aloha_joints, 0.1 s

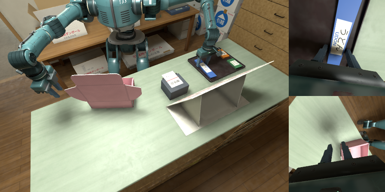R joints 94 8 -77 22 80 -105 -80, 630 -206 191, -11 0 -99, -99 -5 11, 30. L joints 73 109 -97 106 89 -67 19, 245 562 22, 0 -1 -100, 39 -92 1, 58. Torso joints 352. Base. Camera 1029 248 695, -60 -8 -80, -5 100 -6
[1.280, 1.904, -1.691, 1.851, 1.560, -1.161, 0.340, 0.53, 1.647, 0.143, -1.344, 0.378, 1.401, -1.831, -1.388, 0.27, 0.352, 0.000, 0.000, 0.000]

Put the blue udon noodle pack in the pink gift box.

[1.280, 1.903, -1.691, 1.850, 1.560, -1.160, 0.339, 0.37, 1.647, 0.142, -1.345, 0.376, 1.401, -1.831, -1.388, 0.27, 0.352, 0.000, 0.000, 0.000]
